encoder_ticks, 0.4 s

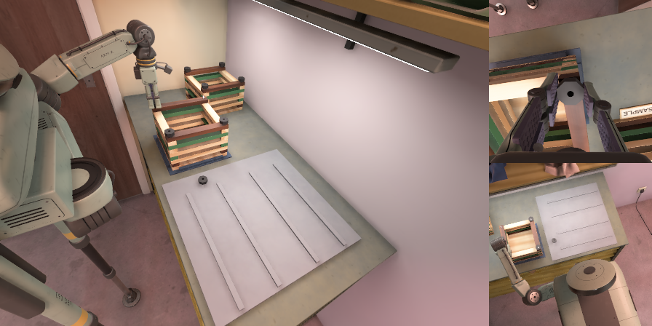R joints -107 112 73 88 -112 -107 -158, 488 428 190, 0 0 -100, 17 98 0, 32. Torso joints 618. Base. Camera 357 -448 674, 41 59 -69, 87 -49 10
832,3319,2874,3053,770,832,249,32,618,0,0,2048

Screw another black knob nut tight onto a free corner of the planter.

842,3290,2847,3054,799,804,676,22,619,0,0,2048
